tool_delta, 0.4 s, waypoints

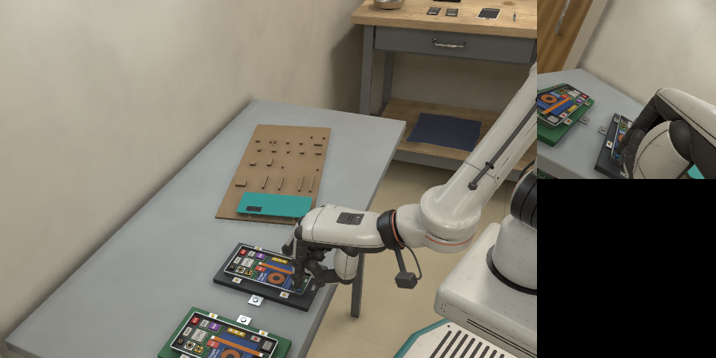R 19 665 630, -42 91 8, -82 -41 40, 0, tips 30 63 114, 25 66 176, 9 62 105, -14 57 94, -32 55 85. Base. Camera 706, -3 57 82, 100 5 0

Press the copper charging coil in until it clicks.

R492533509528503502500t501500500i500501501m500500500r500500500l500500500 B500500500
